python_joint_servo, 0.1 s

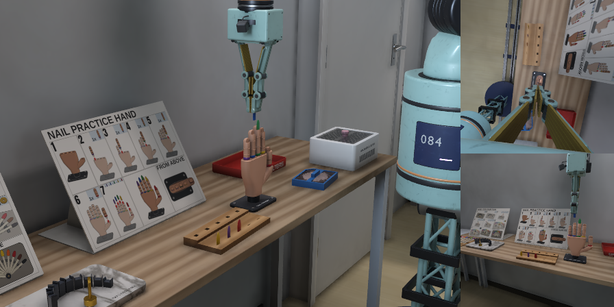R joints 46 30 132 2 17 -49, 418 -395 282, 1 0 -100, 1 -100 0, 0. Torso joints 251. Camera 1794 505 623, -78 -55 -28, -58 82 0
arm.servo_j([0.801, 0.532, 2.306, 0.040, 0.297, -0.847])
arm.gripper.move(0.000)
torso.move(0.251)

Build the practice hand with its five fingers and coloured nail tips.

arm.servo_j([0.802, 0.562, 2.310, 0.000, 0.268, -0.810])
